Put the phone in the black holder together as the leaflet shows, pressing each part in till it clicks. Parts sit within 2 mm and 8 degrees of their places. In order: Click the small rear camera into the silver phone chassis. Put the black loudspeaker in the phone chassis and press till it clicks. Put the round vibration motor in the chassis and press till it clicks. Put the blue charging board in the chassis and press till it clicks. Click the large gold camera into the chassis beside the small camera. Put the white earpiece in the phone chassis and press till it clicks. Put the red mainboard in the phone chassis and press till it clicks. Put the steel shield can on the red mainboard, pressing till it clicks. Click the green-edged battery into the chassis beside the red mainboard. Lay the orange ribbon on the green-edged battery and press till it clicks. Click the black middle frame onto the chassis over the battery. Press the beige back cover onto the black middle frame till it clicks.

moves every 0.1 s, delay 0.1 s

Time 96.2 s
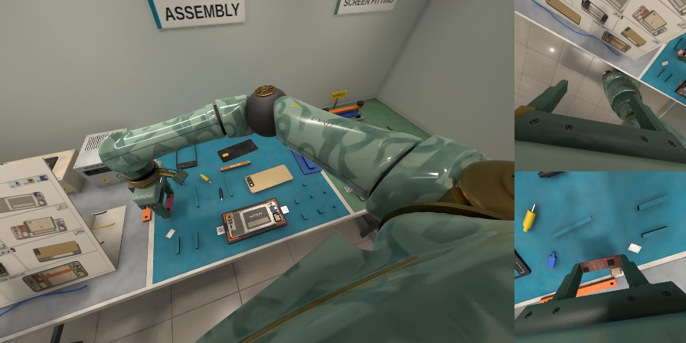C551 R438618309499600500520500402066e505552324 L390564238500600500583500556110e379528170

R551488489499496499500
R552494488499496499500
R552498488499496499500
R552503488499496499500
R552507488500496499500
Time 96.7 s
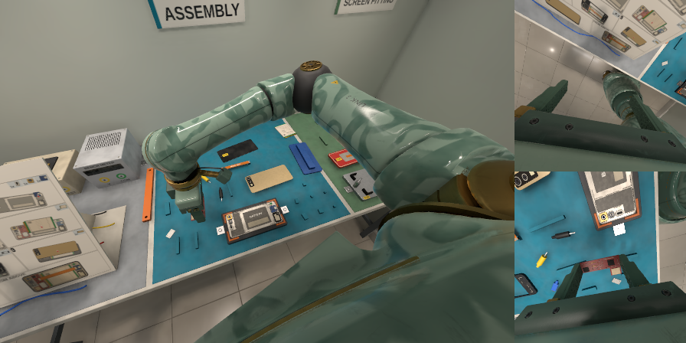C551 R464613303499600499527500404066e526546336 L390564238500600500583500556110e378528170

R549514489500496499500
R544520490499496499500
R531522492
R518520496500499499500
R507512498
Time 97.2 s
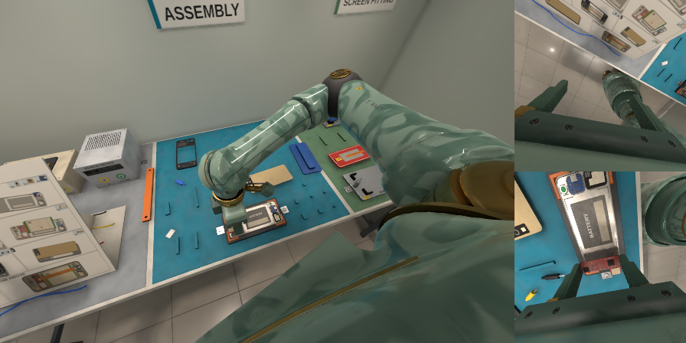C551 R486622298499600499533499406066e544551339 L390564238500600500583500556110e378528170

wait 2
R500500500
hold
R500502500
R500503500
R500504500
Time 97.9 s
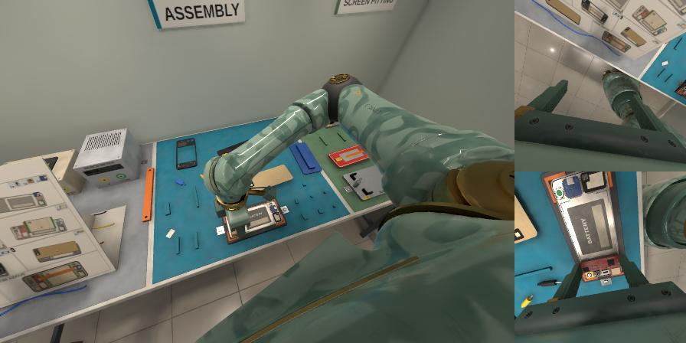C551 R487625298500600499533499406066e545553339 L390564238500600500583500556110e378528170

R500503500
R500502500
R501500500500499500514
hold
R500500500500500500500
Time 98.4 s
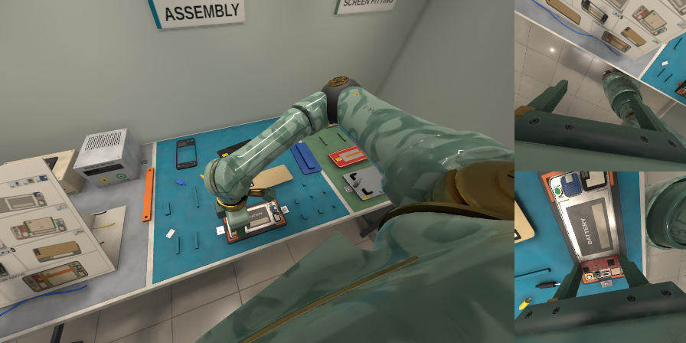C551 R487626298500600499533499406067e545554339 L390564238500600500583500556110e378528170

hold
hold
R501497500
R501495500
hold
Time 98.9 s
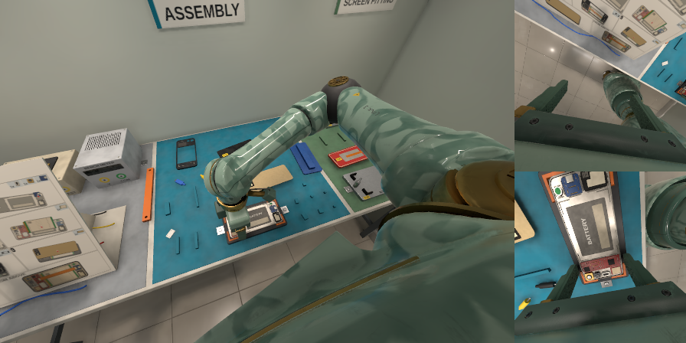C551 R487626298500600499533499406080e545554339 L390564238500600500583500556110e378528170

hold
hold
R500499499500500500460
R500499499500500500460
R500500500500500500460
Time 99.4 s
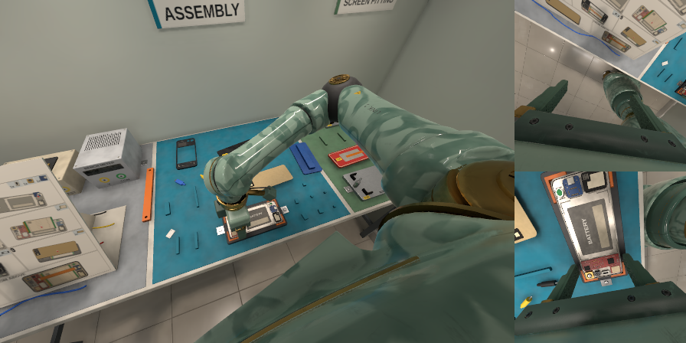C551 R487625298500600499533499406062e545553339 L390564238500600500583500556110e378528170

R500500500500500500460
R500500500500500500462
hold
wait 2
R500500499
R499501499
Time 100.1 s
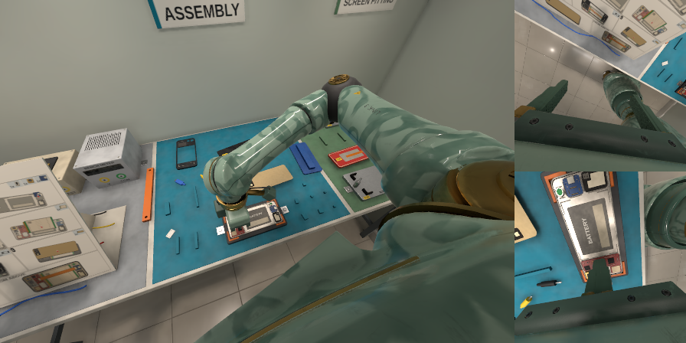C551 R487625298500600499533499406000e545553339 L390564238500600500583500556110e378528170

R499503499
R499505499
R500506499
R500509499
R500510499
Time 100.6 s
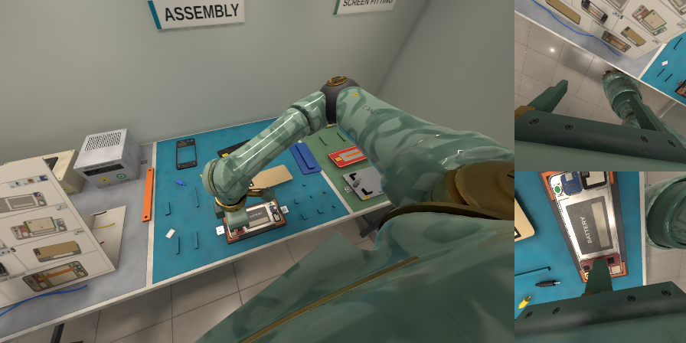C551 R486626298500600499533499406000e544554339 L390564238500600500583500556110e378528170

hold
hold
R499497499
R496485498499502500510
R483474497500508501500
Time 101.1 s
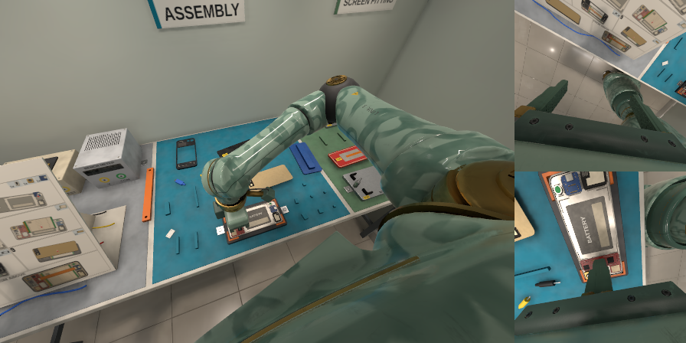C551 R486625298501600499533499406000e544553339 L390564238500600500583500556110e378528170

R470471495500514501509
R460478494500518500500
R455487493500520500509
R453494494500521500500
R453499494499521500509
